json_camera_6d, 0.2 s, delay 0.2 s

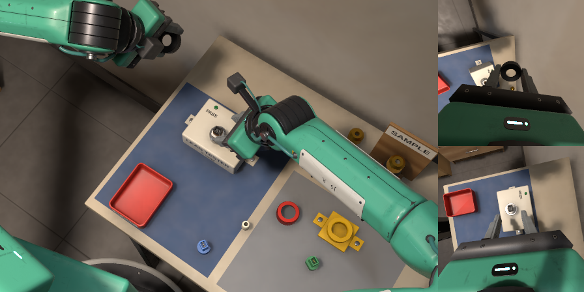R 21 -30 1127, -42 3 91, 58 -76 29, 45. L -94 -191 1072, 43 -6 90, 64 -68 -35, 45. Camera 1152, 0 -37 -93
{"right": {"position": [0.021, -0.030, 1.127], "rotation": [-0.697, -0.651, -0.301, 0.581, -0.759, 0.294], "gripper": 0.045}, "left": {"position": [-0.094, -0.191, 1.072], "rotation": [-0.632, -0.732, 0.255, 0.644, -0.679, -0.352], "gripper": 0.045}}

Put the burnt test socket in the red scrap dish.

{"right": {"position": [0.018, -0.029, 1.133], "rotation": [-0.695, -0.652, -0.303, 0.584, -0.758, 0.291], "gripper": 0.045}, "left": {"position": [-0.094, -0.192, 1.072], "rotation": [-0.632, -0.732, 0.255, 0.645, -0.679, -0.350], "gripper": 0.033}}
